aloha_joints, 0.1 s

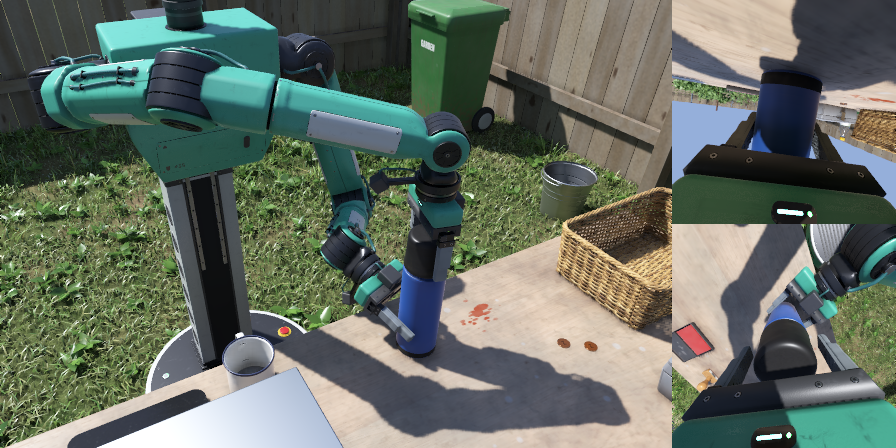R joints 108 -21 -117 50 -54 77 167, 609 224 1103, 0 0 -100, -97 24 0, 96. L joints 6 15 -27 115 -37 -67 52, 612 226 945, 89 31 -34, -32 95 1, 73. Torso joints 717. Camera 1148 -236 1647, -73 38 -57, 47 88 0
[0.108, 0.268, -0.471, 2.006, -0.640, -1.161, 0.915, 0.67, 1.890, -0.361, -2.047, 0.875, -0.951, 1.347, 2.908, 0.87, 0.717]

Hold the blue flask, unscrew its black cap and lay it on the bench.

[0.109, 0.268, -0.471, 2.005, -0.640, -1.161, 0.914, 0.57, 1.889, -0.363, -2.047, 0.870, -0.951, 1.349, 2.906, 0.61, 0.717]
